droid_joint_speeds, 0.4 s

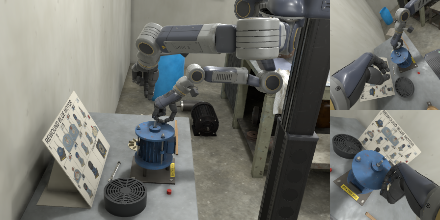R joints 45 -22 -55 105 -13 -53 -6, 397 -61 192, 4 1 -100, 98 22 4, 0, tips 18 35 106, 19 55 108, 7 45 63, -10 43 56, -22 42 51. L joints 62 99 -101 95 131 -57 -62, 446 195 423, 0 0 -100, -16 99 0, 3, tips 15 -38 125, 23 -55 125, 6 -56 125, -10 -40 66, -21 -39 59. Torso joints 820. Base. Camera 406 1308 898, -1 -90 -43, -100 -2 5

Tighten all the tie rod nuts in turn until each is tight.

[0.00, -0.01, 0.00, 0.00, -0.01, 0.00, 0.00, 1.00, 0.000, 0.000, 0.000, 0.000, 0.000, 0.000, 0.000, 0.000, 0.000, 0.000, 0.000, 0.000, 0.000, 0.000, 0.000, 0.00, 0.00, 0.00, 0.00, 0.00, 0.00, 0.00, 0.97, 0.000, 0.000, 0.000, 0.000, 0.000, 0.000, 0.000, 0.000, 0.000, 0.000, 0.000, 0.000, 0.000, 0.000, 0.000, 0.000, 0.000, 0.000, 0.000]
